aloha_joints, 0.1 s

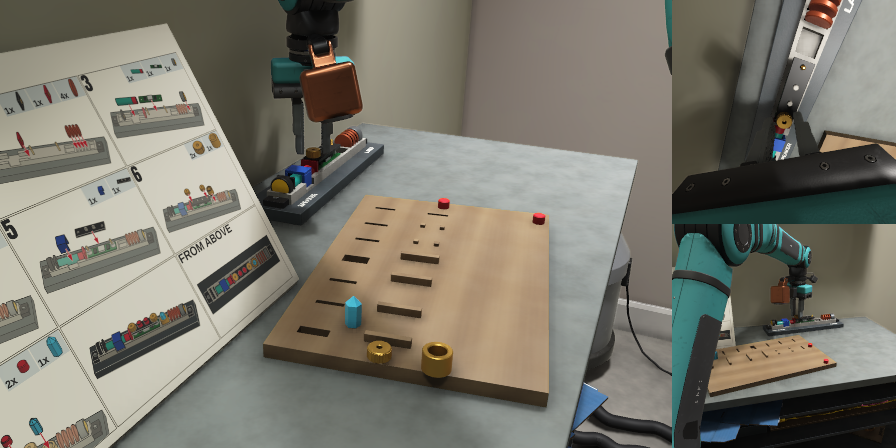R joints 21 26 79 0 75 -160, 847 -309 69, 0 0 -100, -66 -75 0, 26. Camera 218 395 358, 58 -71 -40, -77 -64 1
[0.375, 0.450, 1.381, 0.002, 1.307, -2.793, 0.24]

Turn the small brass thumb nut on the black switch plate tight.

[0.375, 0.451, 1.380, 0.001, 1.309, -2.908, 0.24]
